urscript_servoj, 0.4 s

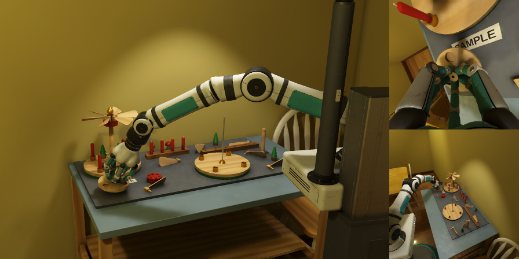R joints -67 64 55 -6 32 -132, 397 761 68, 24 42 -87, -86 -32 -39, 17, tips 0 -17 146, 15 -5 146, 9 13 145, -8 14 147, -16 -4 146. Torso joints 647. Base. Camera -1119 811 772, 92 -21 -33, -22 -98 2
servoj([-1.1708, 1.1215, 0.9541, -0.1130, 0.5602, -2.3116])
rq_move(228)
set_thumb([0.000, -0.017, 0.146])
set_index([0.015, -0.005, 0.146])
set_middle([0.009, 0.013, 0.145])
set_ring([-0.008, 0.014, 0.147])
set_little([-0.016, -0.004, 0.146])
set_torso([0.647])
set_base([0.000, 0.000, 0.0000])

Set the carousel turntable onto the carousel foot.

servoj([-1.1692, 1.0871, 0.9992, -0.1179, 0.5586, -2.2908])
rq_move(252)
set_thumb([0.000, -0.005, 0.139])
set_index([-0.001, 0.002, 0.136])
set_middle([0.000, 0.000, 0.135])
set_ring([0.001, -0.003, 0.135])
set_little([0.002, 0.000, 0.135])
